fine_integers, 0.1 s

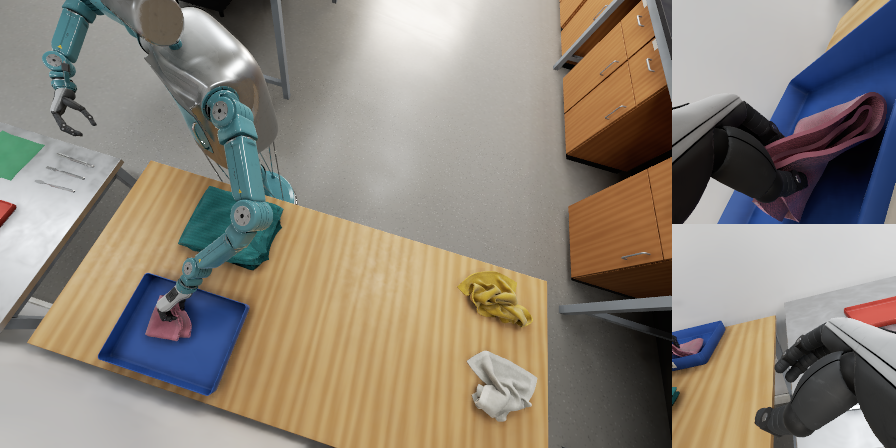R 431 -241 1041, -14 81 -58, 99 17 0, 43, tips 15 18 125, 21 76 126, 4 76 125. L 592 481 858, 38 24 -89, -93 6 -37, 9, tips 16 -30 125, 21 -55 126, 4 -54 127. Base. Camera 257 849 1887, -30 -22 -93, -73 67 7
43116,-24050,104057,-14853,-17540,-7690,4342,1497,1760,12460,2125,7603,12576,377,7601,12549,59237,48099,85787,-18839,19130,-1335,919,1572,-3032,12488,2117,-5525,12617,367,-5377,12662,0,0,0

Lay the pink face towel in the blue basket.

43111,-24040,104067,-14854,-17546,-7689,4371,1513,1703,12488,2128,7599,12579,375,7597,12553,58281,48171,84658,-18750,18970,-1870,0,1474,-3455,12397,2070,-5193,12512,414,-5072,12487,0,3,0
